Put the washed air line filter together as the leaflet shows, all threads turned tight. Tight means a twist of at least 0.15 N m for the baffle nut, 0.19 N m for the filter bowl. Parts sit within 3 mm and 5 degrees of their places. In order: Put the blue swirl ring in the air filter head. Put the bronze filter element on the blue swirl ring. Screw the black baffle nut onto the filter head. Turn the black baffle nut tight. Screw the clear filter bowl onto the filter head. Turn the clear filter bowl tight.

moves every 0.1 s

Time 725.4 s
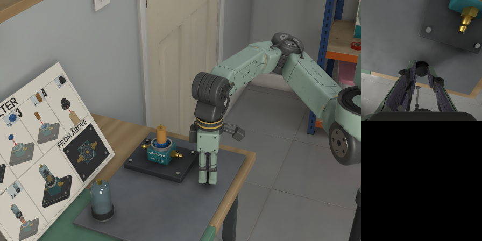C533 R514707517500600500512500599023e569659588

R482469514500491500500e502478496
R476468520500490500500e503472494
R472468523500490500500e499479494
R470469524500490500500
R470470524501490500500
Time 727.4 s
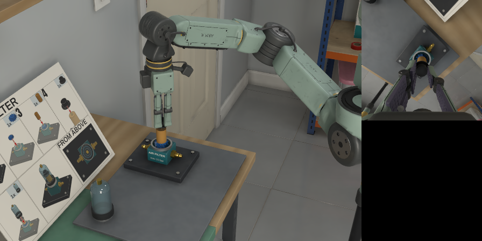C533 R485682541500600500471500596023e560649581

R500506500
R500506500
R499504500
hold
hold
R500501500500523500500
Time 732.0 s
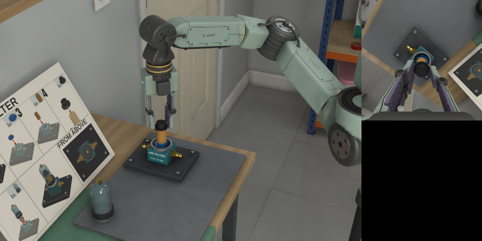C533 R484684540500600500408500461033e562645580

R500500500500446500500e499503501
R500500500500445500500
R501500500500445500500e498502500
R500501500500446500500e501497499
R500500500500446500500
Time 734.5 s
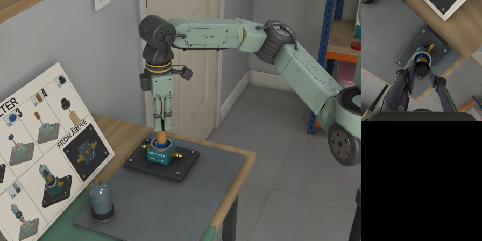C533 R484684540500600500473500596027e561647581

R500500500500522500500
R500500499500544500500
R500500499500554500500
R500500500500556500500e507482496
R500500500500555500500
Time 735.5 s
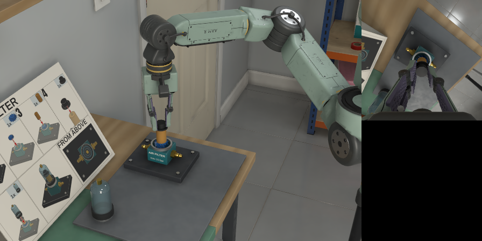C533 R484684541500600500600500506023e565637578

R500500499500555500500e499503501
R500500500500556500500e499501500
R500500500500557500500e498502500
R500500500500557500500e498501500
R500500499500556500500e498497498
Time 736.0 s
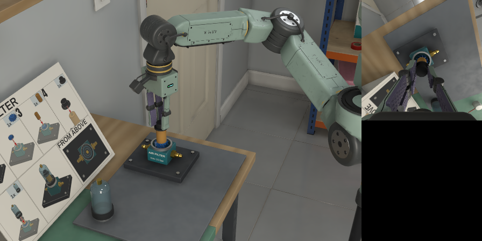C533 R484684540500600500556500417023e565638578

R500500499500556500500e499499499
R500500500500556500500
R500500500500555500500e499501500
R500500500500555500500
R500500500499555500500e498504501
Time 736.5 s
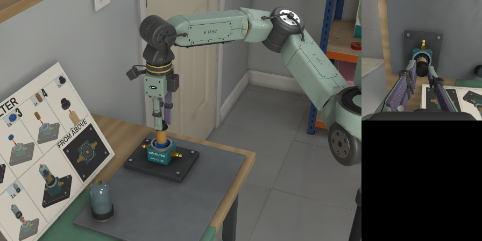C533 R484684540500600501458500409023e565637578

R500500500500557500500e499503501
R500500500500556500500e498504501
R500500500500556500500e500500500
R500500500500557500500e500500500
R500500500500556500500e501499500
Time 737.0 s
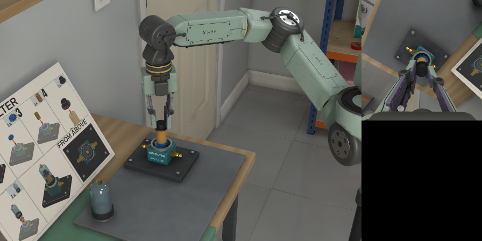C533 R484684540500600500400500492023e565638578

R500500500500556500500
R500500500500556501500
R500500500500551500500e502498500
R500500500500533500500
hold
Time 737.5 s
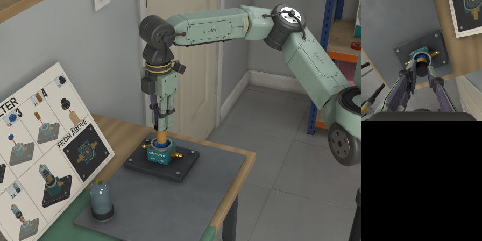C533 R484684541501600500432500573023e566635577

Re499503501
hold
hold
R500500499500499500510
R500500499500495500500
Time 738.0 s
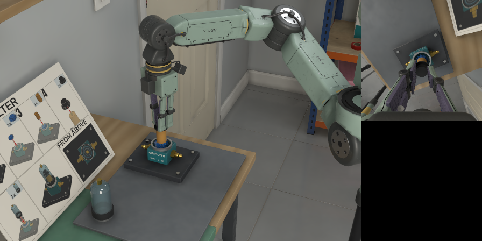C533 R484684541501600500432500574023e565636578

R500500500500476500500
R500500500500456500500
R500500500500447500500
R500501500500444500500
R500500500500444500500
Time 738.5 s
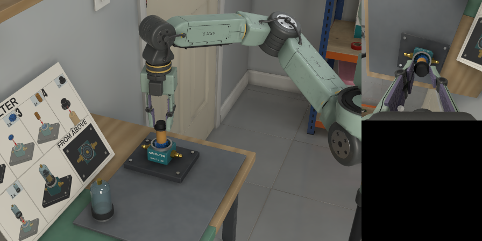C533 R484684540500600500400500507033e563642579

R500500500500445500500e494518504
R500500500500446500500
R500501500500444500500e500502501
R500500500500446500500
R500499500500445500500e501498500
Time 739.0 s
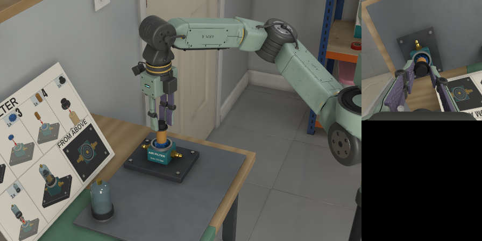C533 R484684540500600500442500418033e561647580

R500501500500445500500e502498500
R500500500500446500500
R500500500500445500500e502498500
R500500500500446500500
R500500500500445500500e499502500
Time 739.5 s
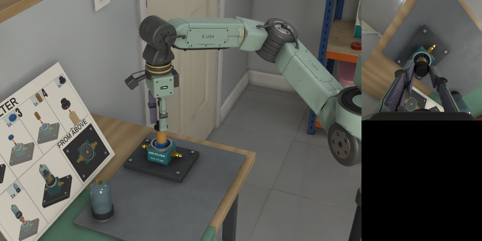C533 R484684540500600500541500409033e562647581

R500500500500446500500e500497499
R500500500500444500500
R500499500500445500500e500500500
R500500500500444500500e500497499
R500500500500445500500
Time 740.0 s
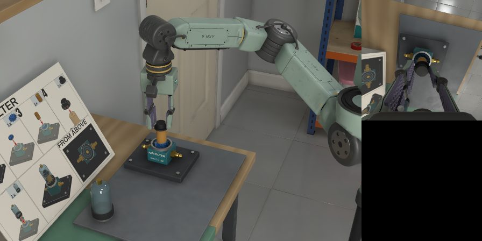C533 R484684540500600500599500488033e562646580

R500500500500446500500e501499500
R500501500500446500500e500497499
R500500500500446500500e499501500
R500500500500444500500e500499500
R500500500500445500500
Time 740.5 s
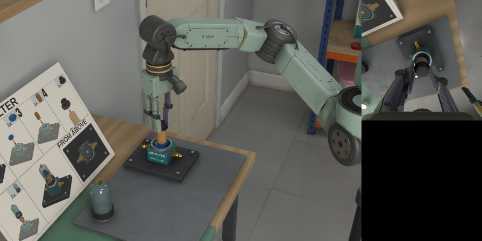C533 R484684540500600500562500578033e562647580

R500500500500445500500e499499499
R500500500500445500500e501496499
R500499500500448500500
R500500500500465500500
R500501500500484500480
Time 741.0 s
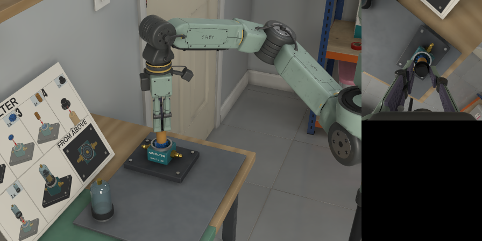C533 R484684540500600500477500597033e561648581

R500500500500495500500
R500499500500502500500
R500500500500522500500
R500500499500543500500
R500500499500553500500
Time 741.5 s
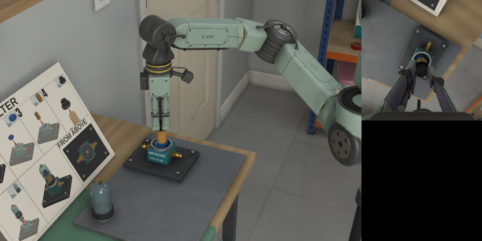C533 R484684541500600500504500600023e562646580

R500500499500556500500e507482496
R500500499500556500500
R500500499500556500500
R500500499500555500500
R500500499500555500500e502496499
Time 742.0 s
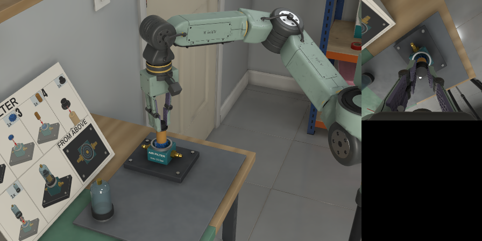C533 R484684541500600500588500547023e565637578

R500500499500556500500e500500500
R499500499500555500500e499503501
R499500499500555500500
R499500499500555501500e500500500
R499500499500556501500e500500500
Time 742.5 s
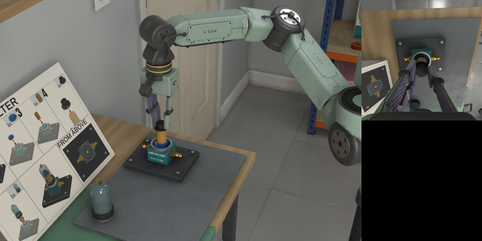C533 R484684541500600500585500447023e565637578

R499500499500556501500e499503501
R499500500500555501500e500500500
R499500500500556501500e500500500
R499500500500556500500e500499500
R499500500501556500500e499501500
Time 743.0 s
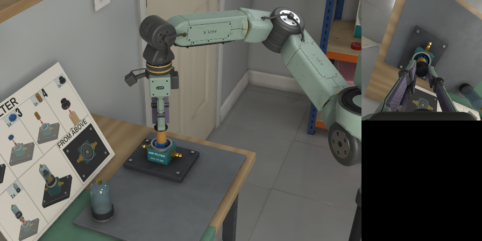C533 R484684540500600500497500400023e565638578

R499500500501555500500e499501500
R499500500501556500500e501498499
R500500500501555500500e500500500
R500500500501555500500e499499499
R500500500500555500500e499501500
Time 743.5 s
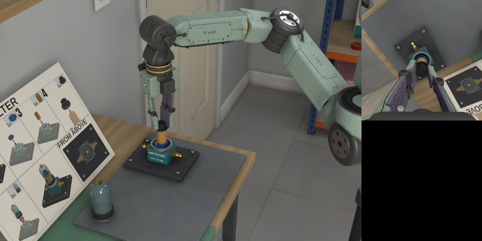C533 R484684540500600500413500451023e565638578

R500500500500556500500
R500500500500556500500e499500500
R500500500500557500500e499500500
R500500500500556500500
R500500500500551500500
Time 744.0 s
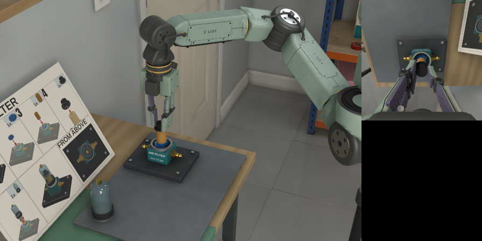C533 R484684540500600500414500551023e566636578

R500500500500533500500
hold
R500500500500502500500
hold
R500500500500500500510
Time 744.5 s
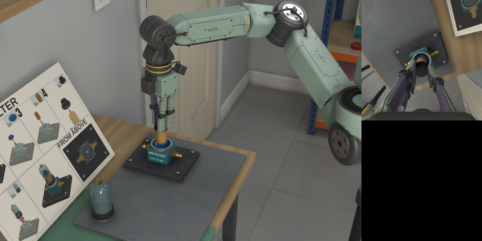C533 R484684541500600500433500574023e567633576

R500500500500499500500
R500500500500494500500
R500500500500476500500
R500500500500456500500
R500500500500448500500e493519506
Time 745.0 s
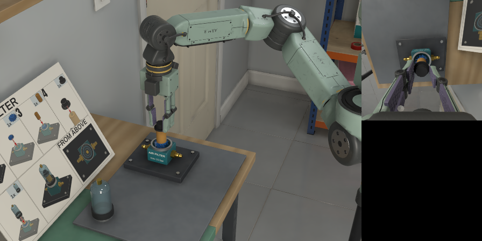C533 R484684541500600500407500536033e566636578

R500501500500446500500
R500501500500446500500
R500500499500445500500
R500500499501445500500
R500500500501446500500
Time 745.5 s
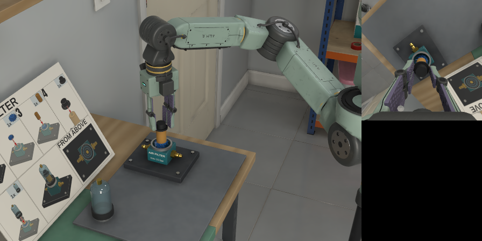C533 R484684540500600500420500440033e562645580

R500500500500445500500e498504501
R500500500500445500500
R500500500500446500500e500503501
R500501500500444500500e501497499
R500500500500446500500
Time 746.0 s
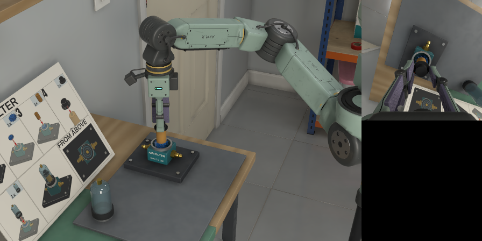C533 R484684540500600500510500400033e562646580

R500499500500445500500e500499500
R500500500500445500500e501498500
R500500500501446500500
R500500500500446500500e501499500
R500500500500445500500
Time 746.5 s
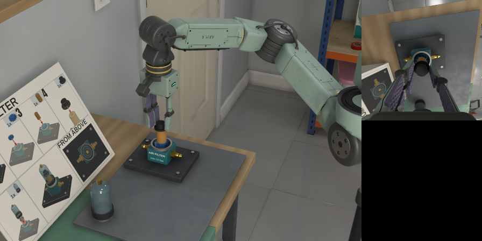C533 R484684540500600500590500456033e562647580

R500500501500445500500e500503501
R500501500500444500500e501497499
R500500500500445500500
R500499500500445500500e500499500
R500500500500444500500e500497499
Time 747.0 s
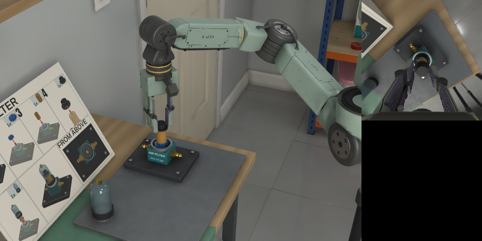C533 R484684540500600500584500554033e562647581

R500500500500446500500
R500500500500444500500e501499500
R500500500500445500500e500496499
R501500500501446500500
R500500500500449500500
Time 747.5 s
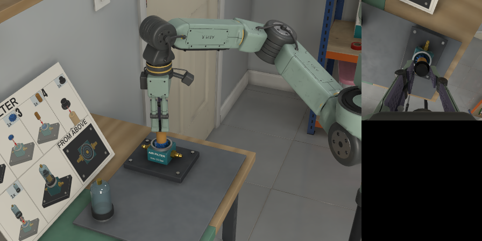C533 R484684540500600500498500600033e561647581

R499500500500466500500
R500500500500484500480
R500500500500495500500
R500500500500502500500
R500500500500522500500
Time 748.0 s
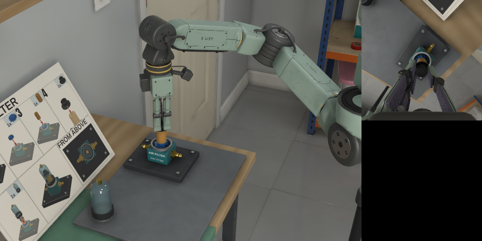C533 R484684541500600500480500598023e560650581

R501500499500543500500
R501500499500554500500
R500500499500556500500
R500500499500556500500e506483496
R500500499500556500500
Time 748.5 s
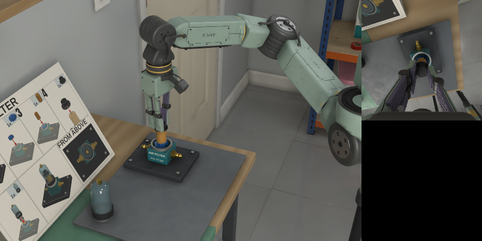C533 R484684541500600500571500571023e563643580

R500500499500557500500
R500500499500556500500
R500500499500555500500e502495499
R500500499500556500500
R499500499500557500500e500502501
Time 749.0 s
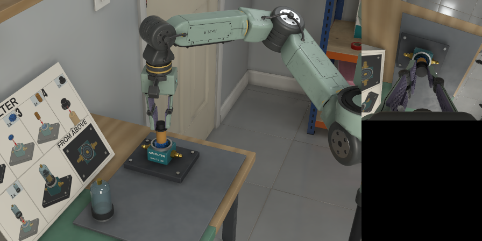C533 R484684541500600500597500474023e565637578

R499500499500556501500
R499500499500555501500e499504501
R499500499500556501500
R499500499500555501500e500500500
R499500500500556501500e500501501
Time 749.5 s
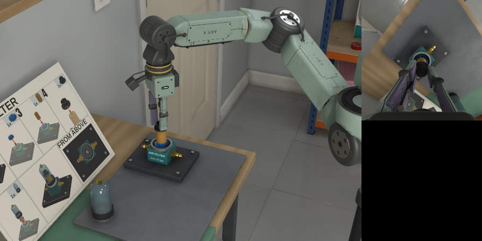C533 R485684540500600500526500403023e565638578

R499500500500555501500e499502501
R499500500500555500500e500500500
R499500500501555500500e499497498
R499500500501556500500e500500500
R499500500501557500500e500500500
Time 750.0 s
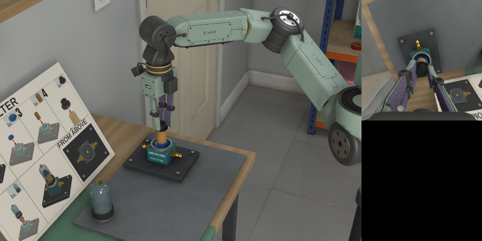C533 R484684540500600500430500429023e565638578

R499500500501556500500e499502500
R500500500501555500500
R500500500500556500500e500500500
R500501500500555500500e500500500
R500500500500555500500
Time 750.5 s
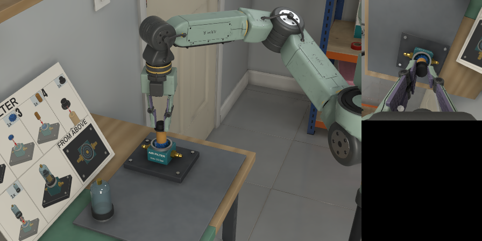C533 R484684540500600500403500524023e565637578

R500501500500555500500e502493498
R500501500500551500500e500500500
R500501500500533500500
R501500500500512500500
hold
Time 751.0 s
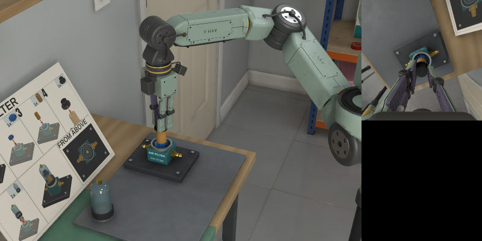C533 R484684540500600500434500575023e566635577

hold
R501500500500499500510
R501500500500494500500
R500500500500475500500
R500501500500456500500
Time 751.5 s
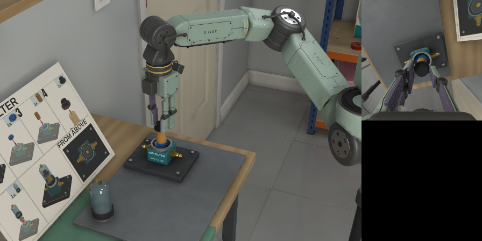C533 R484684540500600500418500557033e566636578

R500501500500446500500
R500500500500444500500e492519505
R500499499500445500500
R499500500500444500500
R500500500501445500500
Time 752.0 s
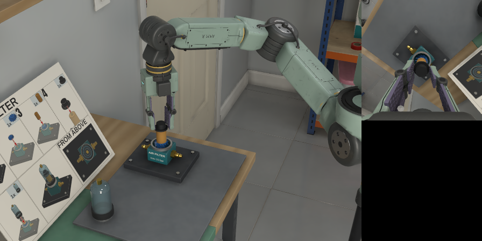C533 R484684540500600500409500459033e562645580

R500500500500445500500e499504501
R500501500500444500500
R500500500500445500500e499502500
R500500500500445500500e501495499
R500500500500446500500
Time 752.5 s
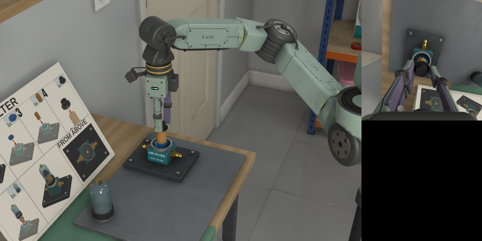C533 R484684540500600500489500401033e562647580

R500500500500445500500e500499500
R500501500500445500500e500498499
R500499500500444500500
R500499500500445500500e501499500
R500500500500444500500e502497500
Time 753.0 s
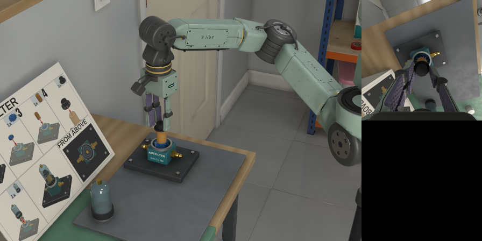C533 R484684540500600500580500440033e561647581

R501500500500444500500e499501500
R500500500500445500500e501499500
R499500500500445500500
R500500500500446500500e500499500
R500501500500445500500e502497500
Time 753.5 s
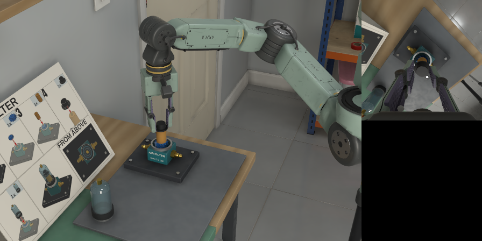C533 R484684540500600500593500538033e562647581

R500500500500445500500
R500500500500445500500e499499499
R500500500500444500500e501498500
R501499500500446500500
R500500500500446500500e500500500
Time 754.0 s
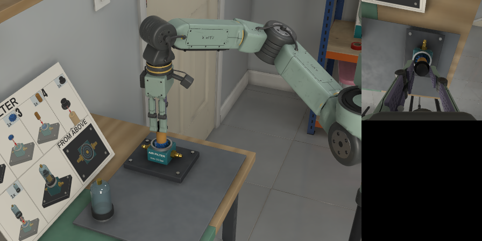C533 R484684540500600500515500599033e561648581

R499501500500448500500e501497499
R500499500500466500500
R500500500500484500480
R500500500500495500500
R500500500500501500500
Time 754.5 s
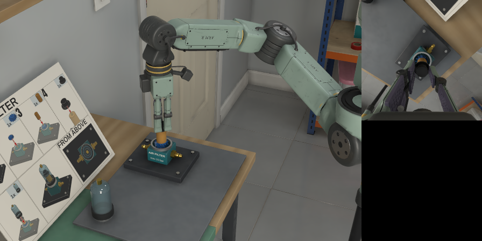C533 R484684540500600500473500596026e561648581

R500500500500519500500
R500500499500539500500
R500500499500548500500
R500500500500549500500
R500500499500550500500
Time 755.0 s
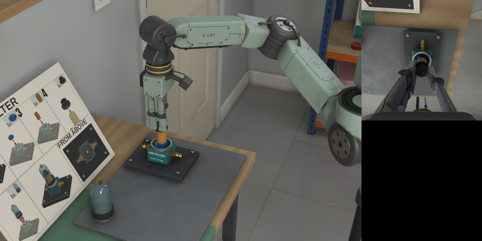C533 R484684541500600500545500589023e563643580

R500500499500550500500e506483496
R500500499500549500500
R500500499500549500500e502496499
R500500499500549500500
R500500499500548500500e501495498
